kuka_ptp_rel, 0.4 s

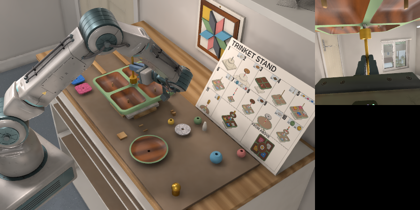R joints 36 44 11 97 58 88 -142, 551 -36 191, 6 97 -24, -100 6 0, 7. Torso joints 564. Base. Camera -283 -845 995, 58 49 -65, 64 -77 0

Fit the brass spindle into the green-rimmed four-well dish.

PTP_REL {A1 -0.02, A2 0.82, A3 -0.01, A4 -0.10, A5 -0.12, A6 -0.39, A7 -0.56}
GRIP(0.0)
